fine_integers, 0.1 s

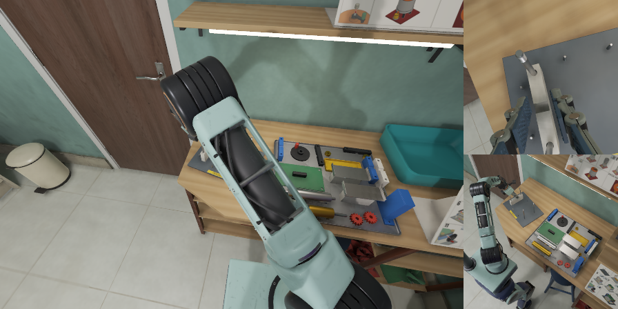R 591 339 95, 41 -11 -91, -26 -96 0, 30. Base. Camera -4 146 737, 63 9 -77, 14 -99 0
59085,33858,9528,29872,-4016,6642,2974,0,0,0

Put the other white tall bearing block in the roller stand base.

58986,32430,12828,29835,-3105,6349,6975,-13,4,-1
